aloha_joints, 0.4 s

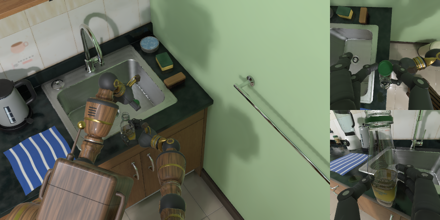R joints 48 -13 27 76 -56 -9, 743 133 261, 33 92 -21, 94 -34 0, 51, tips 0 -34 144, 23 33 146, 0 34 146, -23 34 146. L joints 60 -8 62 9 -99 53, 783 98 426, 35 -27 -90, -71 -70 -7, 30, tips 0 26 144, 23 -80 145, 0 -22 146, -23 -88 141. Torso joints 771. Camera -313 -319 1884, 59 15 -79, 22 -98 -3
[1.046, -0.139, 1.074, 0.165, -1.721, 0.932, 0.24, 0.000, 0.026, 0.144, 0.023, -0.080, 0.145, 0.000, -0.022, 0.146, -0.023, -0.088, 0.141, 0.837, -0.231, 0.471, 1.322, -0.985, -0.164, 0.40, 0.000, -0.034, 0.144, 0.023, 0.033, 0.146, 0.000, 0.034, 0.146, -0.023, 0.034, 0.146, 0.771]

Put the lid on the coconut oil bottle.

[1.055, -0.143, 1.067, 0.069, -1.849, 0.906, 0.11, 0.000, 0.012, 0.140, 0.023, -0.080, 0.144, 0.000, -0.001, 0.139, -0.023, -0.089, 0.141, 0.836, -0.231, 0.472, 1.322, -0.985, -0.163, 0.28, 0.000, -0.007, 0.137, 0.023, 0.017, 0.143, 0.000, 0.018, 0.143, -0.023, 0.017, 0.142, 0.771]
